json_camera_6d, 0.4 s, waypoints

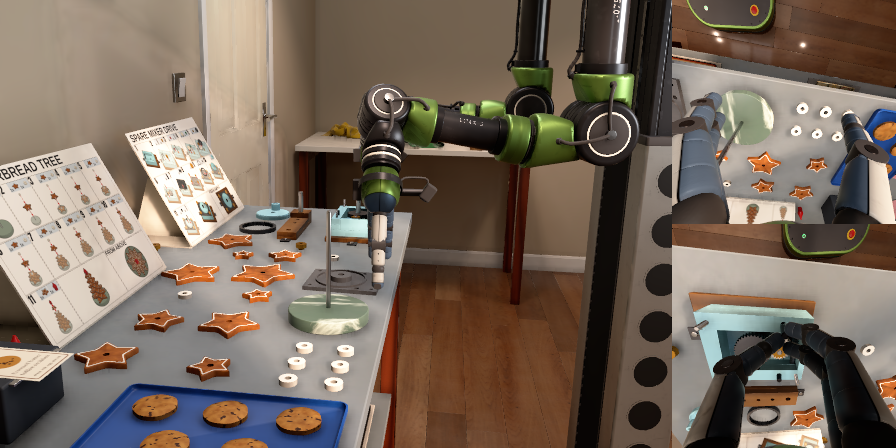R 89 -53 1670, 0 99 16, 2 16 -99, 0, tips 0 -8 145, 12 9 147, -12 5 145. L 67 62 1052, -1 97 25, -8 25 -97, 126, tips 0 75 145, 12 -74 147, -12 -74 147. Base. Camera 1302, 1 -97 -25
{"right": {"position": [0.089, -0.053, 1.670], "rotation": [1.000, -0.006, 0.015, 0.016, 0.161, -0.987], "gripper": 0.000, "thumb": [0.000, -0.008, 0.145], "index": [0.012, 0.009, 0.147], "middle": [-0.012, 0.005, 0.145]}, "left": {"position": [0.067, 0.062, 1.052], "rotation": [0.996, 0.026, -0.080, -0.084, 0.247, -0.965], "gripper": 0.126, "thumb": [0.000, 0.075, 0.145], "index": [0.012, -0.074, 0.147], "middle": [-0.012, -0.074, 0.147]}, "base": [0.000, 0.000, 0.000]}

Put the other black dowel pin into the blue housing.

{"right": {"position": [0.089, -0.053, 1.670], "rotation": [0.998, 0.060, 0.028, 0.019, 0.140, -0.990], "gripper": 0.000, "thumb": [0.000, -0.004, 0.144], "index": [0.012, 0.002, 0.144], "middle": [-0.012, 0.004, 0.144]}, "left": {"position": [0.067, 0.062, 1.052], "rotation": [0.996, 0.026, -0.080, -0.084, 0.246, -0.966], "gripper": 0.126, "thumb": [0.000, 0.075, 0.145], "index": [0.012, -0.074, 0.147], "middle": [-0.012, -0.074, 0.147]}, "base": [0.000, 0.000, 0.000]}
